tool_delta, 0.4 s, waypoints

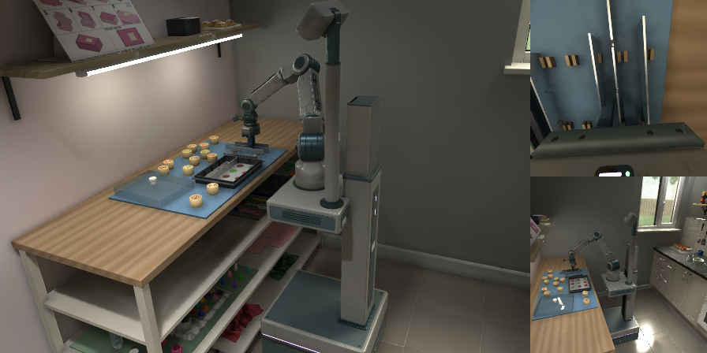R -109 753 2067, -1 100 0, 43 1 90, 16. Base. Camera 781, -2 40 91, 100 6 0

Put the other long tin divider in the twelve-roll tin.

R500500500500500500484 B500500500
